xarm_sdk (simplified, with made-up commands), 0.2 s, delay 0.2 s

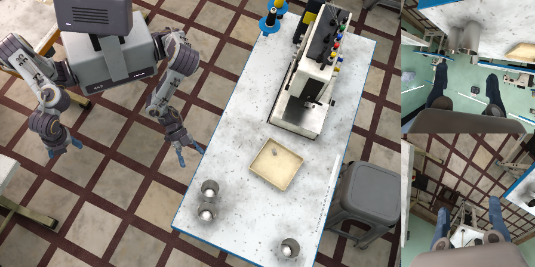R 355 -234 374, 0 0 -100, 0 100 0, 72. L 447 151 166, 81 21 -54, -25 97 0, 72. Camera 907 -31 1429, -39 18 -90, 37 93 2
right.set_servo_cartesian([355.5, -233.6, 374.5, -180.0, 0.1, -180.0])
right.set_gripper_position(850)
left.set_servo_cartesian([446.7, 150.6, 165.5, -179.9, 57.1, -165.2])
left.set_gripper_position(850)

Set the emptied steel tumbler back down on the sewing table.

finish()
